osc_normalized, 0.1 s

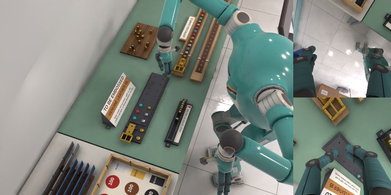R 448 -146 94, -2 4 -100, -44 90 5, 17, tips 0 -18 145, 12 16 147, -12 17 147. L 330 480 234, 0 0 -100, 0 -100 0, 126, tips 0 75 145, 12 -74 147, -12 -74 147. Base. Camera 634 978 1394, -5 -60 -80, -100 9 0

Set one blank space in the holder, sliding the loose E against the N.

[0.036, -0.162, -0.001, -0.001, -0.005, -0.043, 0.73, 0.000, 0.000, 0.000, 0.000, 0.000, 0.000, 0.000, 0.000, 0.000, 0.000, 0.000, 0.000, 0.000, 0.000, 0.000, -1.00, 0.000, 0.000, 0.000, 0.000, 0.000, 0.000, 0.000, 0.000, 0.000, 0.000, 0.000, 0.000]
